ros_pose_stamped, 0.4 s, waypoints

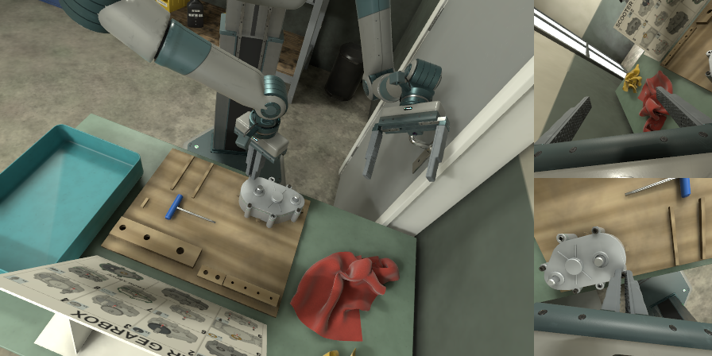R 526 2 79, 0 1 -100, -69 -73 0, 8. L 643 289 268, 88 -32 -36, -48 -55 -68, 128. Base. Camera 1041 -103 757, -58 17 -79, 4 98 18
right_pose: {position: {x: 0.5264, y: 0.0022, z: 0.0789}, orientation: {x: -0.929, y: 0.370, z: 0.003, w: 0.003}}
right_gripper: {position: 0.0084}
left_pose: {position: {x: 0.6429, y: 0.2892, z: 0.2677}, orientation: {x: -0.688, y: 0.454, z: -0.550, w: 0.132}}
left_gripper: {position: 0.1280}
base: {forward: 0.0000, left: 0.0000, turn_left: 0.000}

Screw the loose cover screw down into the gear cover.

right_pose: {position: {x: 0.5268, y: 0.0011, z: 0.0781}, orientation: {x: -0.789, y: 0.614, z: 0.001, w: 0.003}}
right_gripper: {position: 0.0000}
left_pose: {position: {x: 0.6429, y: 0.2887, z: 0.2679}, orientation: {x: -0.689, y: 0.455, z: -0.549, w: 0.133}}
base: {forward: 0.0003, left: 0.0000, turn_left: 0.000}
